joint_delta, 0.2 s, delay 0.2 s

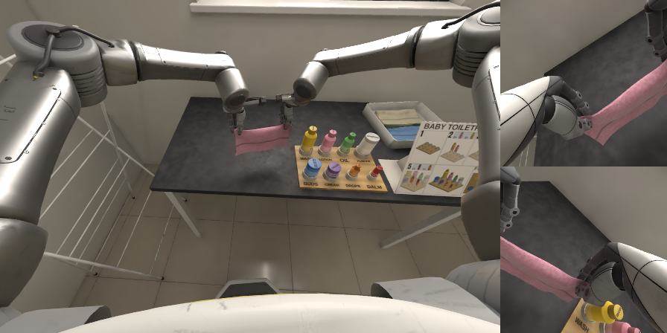R joints 95 53 -108 81 -94 42 -129, 704 -189 206, -15 -1 -99, 99 7 -15, 3, tips 18 44 133, 24 63 135, 6 63 134, -11 60 132. L joints 94 31 -96 74 -106 61 -105, 689 -1 203, -15 -1 -99, -99 -8 15, 2, tips 18 -44 133, 26 -61 135, 7 -63 135, -11 -56 132. Torso joints 799. Base. Head -4 52. Camera 129 -6 691, 61 -4 -79, -7 -100 0

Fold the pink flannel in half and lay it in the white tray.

R501501499503498499503497t501513495i499491497m500497499r500501500 L501501500503500501502498t501486495i498510496m500506498r500500500 B569492490
